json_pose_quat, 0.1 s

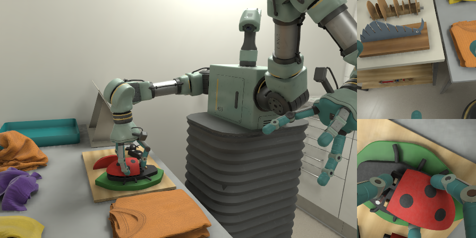R 489 6 74, -11 5 -99, 98 -17 -12, 55, tips 0 -43 146, 29 13 149, -29 12 149. L 309 499 269, 79 -2 -62, 18 -95 26, 142, tips 0 82 147, 71 -41 147, -71 -41 147. Base. Camera 761 832 444, -46 -85 -24, -88 47 3
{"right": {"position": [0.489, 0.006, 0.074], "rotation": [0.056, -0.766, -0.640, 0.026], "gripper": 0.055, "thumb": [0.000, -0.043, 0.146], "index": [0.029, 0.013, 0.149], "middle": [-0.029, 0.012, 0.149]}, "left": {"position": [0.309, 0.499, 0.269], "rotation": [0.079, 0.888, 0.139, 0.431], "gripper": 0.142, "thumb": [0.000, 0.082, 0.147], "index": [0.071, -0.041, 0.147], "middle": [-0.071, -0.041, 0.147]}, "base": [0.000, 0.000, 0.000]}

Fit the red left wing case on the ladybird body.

{"right": {"position": [0.489, 0.006, 0.068], "rotation": [0.067, -0.765, -0.640, 0.036], "gripper": 0.040, "index": [0.014, 0.010, 0.145], "middle": [-0.014, 0.011, 0.146]}}
